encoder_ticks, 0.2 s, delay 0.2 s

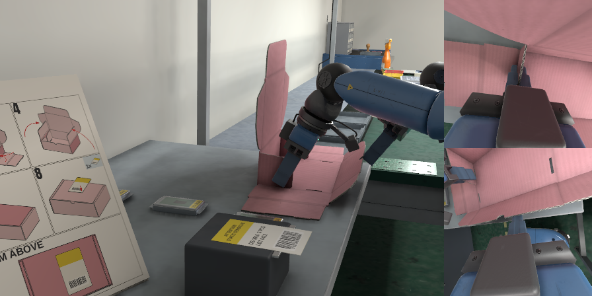R joints -14 -31 121 16 -54 7, 355 -96 43, 52 36 -77, 13 -93 -34, 0. L joints -25 0 97 -14 -76 33, 499 79 24, 43 6 -90, 13 -99 0, 7. Torso joints 739. Base. Camera 158 1086 358, 41 -87 -25, -90 -43 2
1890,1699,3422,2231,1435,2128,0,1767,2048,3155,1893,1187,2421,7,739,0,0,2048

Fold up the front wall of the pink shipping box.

1853,1824,3379,2313,1300,2192,2,1766,2050,3140,1895,1191,2419,5,739,0,0,2048
